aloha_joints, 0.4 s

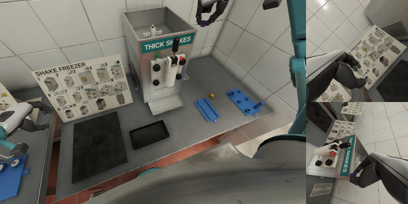R joints 72 62 -23 111 79 -90 -30, 507 -351 1178, 42 -28 -86, 56 83 0, 3, tips 16 33 124, 16 58 126, 7 45 63. L joints 32 80 -40 140 25 -54 64, 449 278 968, 31 -5 -95, -94 16 -31, 36, tips 16 -21 124, 24 -72 125, 6 -72 125. Torso joints 299. Base. Camera 139 -25 1343, 53 -20 -82, -35 -94 0
[0.560, 1.399, -0.699, 2.448, 0.439, -0.935, 1.110, 0.37, 0.016, -0.021, 0.124, 0.024, -0.072, 0.125, 0.006, -0.072, 0.125, 1.250, 1.085, -0.397, 1.929, 1.380, -1.579, -0.517, 0.04, 0.016, 0.033, 0.124, 0.016, 0.058, 0.126, 0.007, 0.045, 0.063, 0.299, 0.000, 0.000, 0.000]

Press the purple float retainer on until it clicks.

[0.559, 1.400, -0.699, 2.449, 0.439, -0.933, 1.111, 0.37, 0.016, -0.021, 0.124, 0.024, -0.072, 0.125, 0.006, -0.072, 0.125, 1.380, 0.832, -0.539, 1.630, 1.280, -1.531, -0.835, 0.00, 0.018, 0.050, 0.118, 0.019, 0.039, 0.119, 0.007, 0.045, 0.063, 0.299, 0.000, 0.000, 0.000]
